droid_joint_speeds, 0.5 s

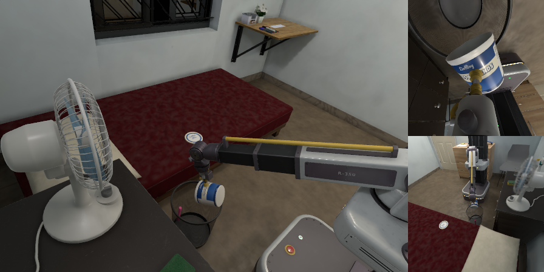R joints -21 68 122 127 0 -87 -166, 621 224 113, -30 -12 -95, 14 -99 8, 0. Torso joints 379. Camera 168 816 975, 52 -59 -62, -67 -73 14

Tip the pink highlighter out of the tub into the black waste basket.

[0.00, 0.00, 0.004, 0.004, 0.00, -0.03, 0.00, 1.00, 0.000]
